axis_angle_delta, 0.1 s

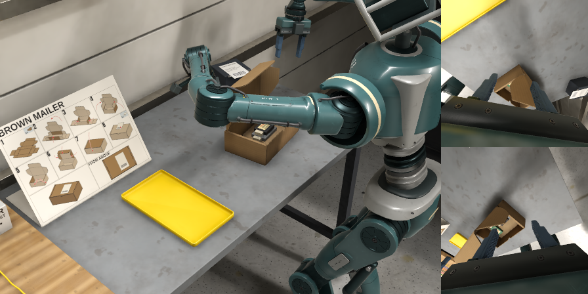R 497 -197 243, -3 23 -97, -46 -87 -19, 70. L 496 207 210, 4 -26 -96, 75 -63 20, 70. Base. Camera -483 1277 1120, 54 -61 -59, -76 -65 -1

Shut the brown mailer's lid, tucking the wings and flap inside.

right position: 3.9 0.2 -2.1; rotation: 0.31 0.13 -0.94 4.8; gripper: 7.0
left position: 0.0 0.0 0.0; rotation: 0.59 0.78 -0.21 0.1
base: 0.0 0.0 0.0
